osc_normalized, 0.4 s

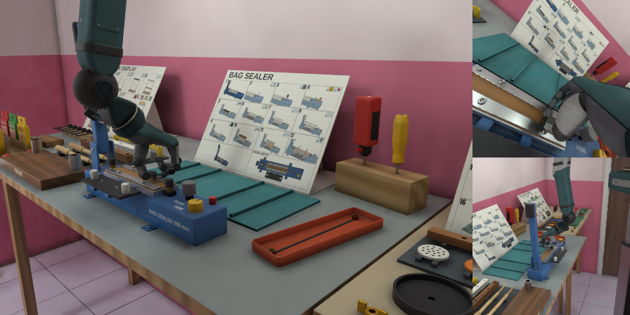R 325 -346 868, 6 -1 -100, 52 -85 4, 1, tips 21 35 106, 19 57 108, 6 45 71. Base. Camera -499 -458 1138, 96 -5 -26, -6 -100 -1

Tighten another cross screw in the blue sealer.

[0.000, 0.000, 0.000, 0.000, 0.000, 0.000, 0.98, -0.069, 0.008, 0.000, 0.056, -0.021, -0.005, 0.000, 0.000, 0.000, 0.000, 0.000, 0.000]
